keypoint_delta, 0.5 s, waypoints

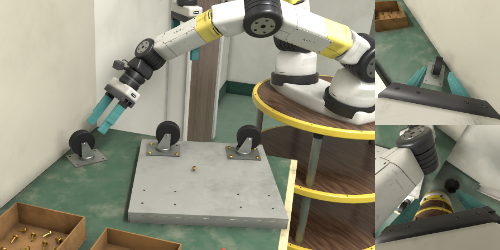R 11 364 1411, 0 100 0, -49 0 87, 110. L -234 554 1241, -56 73 -39, -58 0 82, 64. Camera 655, 2 40 92, 100 -6 0

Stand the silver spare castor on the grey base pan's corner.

R501500500499500500499499500 L472537477500500500500499500
